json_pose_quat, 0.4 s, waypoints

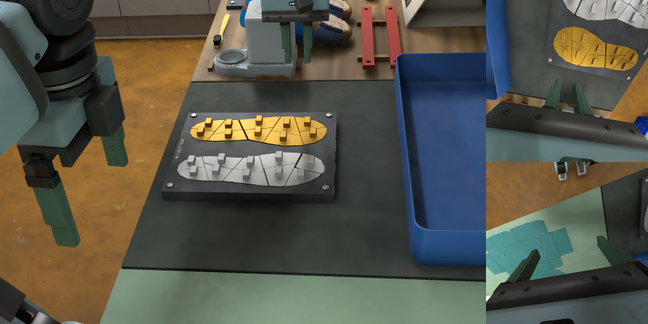R 424 -145 299, 0 0 -100, 0 100 0, 110. L 521 442 139, 0 0 -100, -99 -10 0, 23. Base. Camera 715 -590 695, -23 77 -60, 97 23 -9
{"right": {"position": [0.424, -0.145, 0.299], "rotation": [0.000, 0.000, -1.000, 0.000], "gripper": 0.110}, "left": {"position": [0.521, 0.442, 0.139], "rotation": [0.000, 0.743, -0.670, 0.001], "gripper": 0.023}, "base": [0.000, 0.000, 0.000]}

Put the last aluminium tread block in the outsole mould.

{"done": true}
